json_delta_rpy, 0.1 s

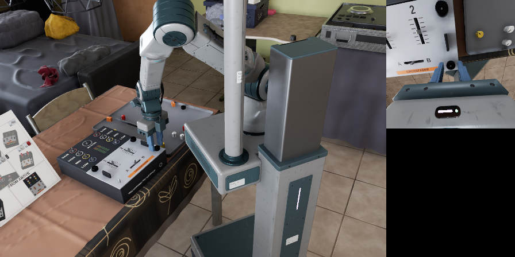R 202 320 101, 0 2 -100, 53 -85 -2, 34. Base. Camera -800 528 842, 78 -28 -56, -37 -93 -6

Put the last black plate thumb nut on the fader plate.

{"arm": {"position": {"x": 6.7, "y": -3.8, "z": 8.7}, "rotation": {"roll": -0.3, "pitch": -0.3, "yaw": 2.0}}}
